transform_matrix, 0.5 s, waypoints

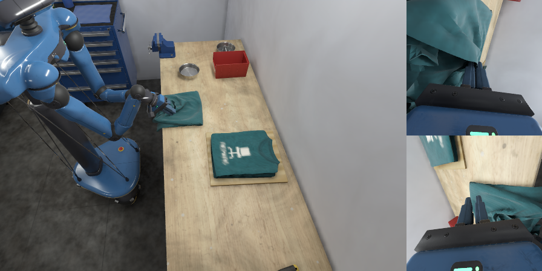R 575 -164 1038, 69 -2 -72, -72 1 -69, 11. L 554 -7 946, 93 -2 -37, 37 -1 93, 6. Base. Camera 593 -1019 1991, 11 57 -81, 99 -15 3
right matrix: -0.022 -0.721 0.693 0.575 -1.000 0.015 -0.017 -0.164 0.002 -0.693 -0.721 1.038; gripper: 0.011
left matrix: 0.025 0.372 0.928 0.554 1.000 -0.009 -0.023 -0.007 0.000 0.928 -0.372 0.946; gripper: 0.006
base: 0.000 0.000 0.000

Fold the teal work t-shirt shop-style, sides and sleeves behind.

left matrix: 0.025 0.264 0.964 0.524 1.000 -0.005 -0.025 -0.007 -0.002 0.964 -0.264 0.946
